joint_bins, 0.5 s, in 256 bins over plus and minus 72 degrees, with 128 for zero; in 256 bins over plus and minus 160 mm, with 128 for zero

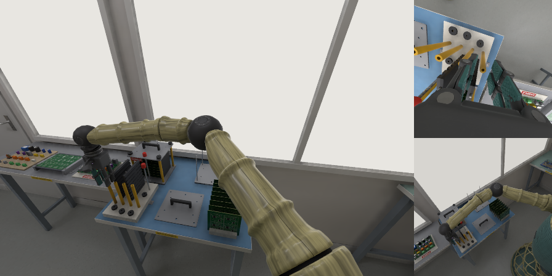R joints 102 -5 76 66 107 82 -86, 782 292 1039, 0 0 -100, 44 90 0, 32. Torso joints 679. Base. Camera 138 -24 1554, 85 -23 -48, -26 -97 0

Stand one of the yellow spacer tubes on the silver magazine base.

127 128 128 128 128 128 128 1 128 128 128 128
